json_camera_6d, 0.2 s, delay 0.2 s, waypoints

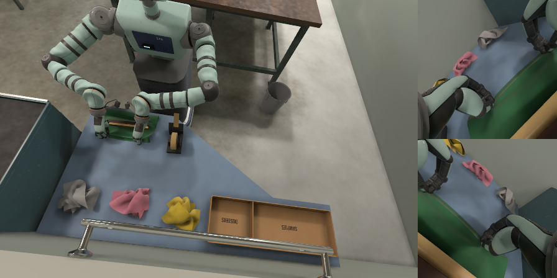R -490 -23 913, -4 44 90, -12 89 -44, 0, tips 13 40 102, 18 45 104, 4 46 104. L -339 1 922, -18 42 89, 12 -89 44, 0, tips 13 -39 101, 18 -45 103, 3 -47 103. Base. Camera 875, 11 -43 -90
{"right": {"position": [-0.490, -0.023, 0.913], "rotation": [0.992, 0.125, -0.013, -0.117, 0.888, -0.445], "gripper": 0.000, "thumb": [0.013, 0.040, 0.102], "index": [0.018, 0.045, 0.104], "middle": [0.004, 0.046, 0.104]}, "left": {"position": [-0.339, 0.001, 0.922], "rotation": [-0.976, -0.188, -0.113, 0.120, -0.888, 0.444], "gripper": 0.000, "thumb": [0.013, -0.039, 0.101], "index": [0.018, -0.045, 0.103], "middle": [0.003, -0.047, 0.103]}, "base": [0.000, 0.000, 0.000]}

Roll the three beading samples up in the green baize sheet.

{"right": {"position": [-0.490, -0.021, 0.913], "rotation": [0.992, 0.126, -0.012, -0.118, 0.889, -0.442], "gripper": 0.000, "thumb": [0.015, 0.053, 0.096], "index": [0.016, 0.035, 0.100], "middle": [0.004, 0.042, 0.102]}, "left": {"position": [-0.339, 0.003, 0.923], "rotation": [-0.975, -0.187, -0.118, 0.119, -0.896, 0.429], "gripper": 0.000, "thumb": [0.015, -0.050, 0.096], "index": [0.017, -0.036, 0.099], "middle": [0.003, -0.044, 0.102]}, "base": [0.000, 0.000, 0.001]}
